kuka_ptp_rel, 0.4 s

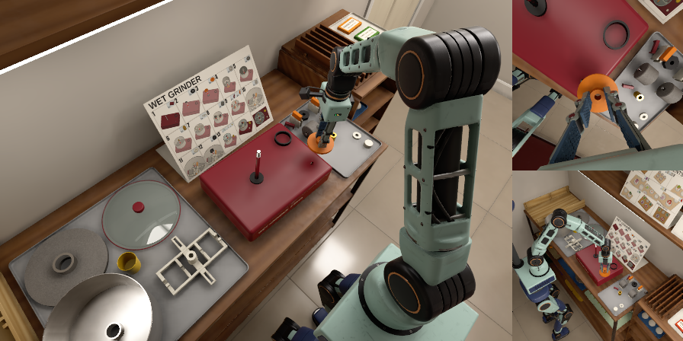R joints 20 29 -16 104 10 48 -92, 432 -265 183, -1 0 -100, 78 -63 0, 27. Torso joints 399. Base. Camera 159 327 926, 36 -40 -84, -70 -72 4

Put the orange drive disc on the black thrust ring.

PTP_REL {A1 -9.52, A2 -7.28, A3 1.90, A4 0.18, A5 -3.83, A6 6.22, A7 9.50}
GRIP(17.9)
